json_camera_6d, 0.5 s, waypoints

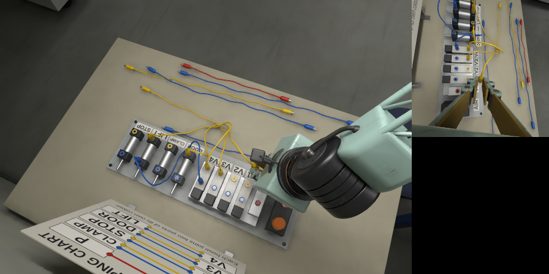R 141 82 713, -11 8 99, 52 -85 13, 12. Camera 839, -8 -37 -92
{"arm": {"position": [0.141, 0.082, 0.713], "rotation": [-0.848, -0.528, -0.048, 0.520, -0.845, 0.126], "gripper": 0.012}}

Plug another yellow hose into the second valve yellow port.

{"arm": {"position": [0.101, 0.099, 0.718], "rotation": [-0.766, -0.527, -0.368, 0.464, -0.849, 0.252], "gripper": 0.000}}
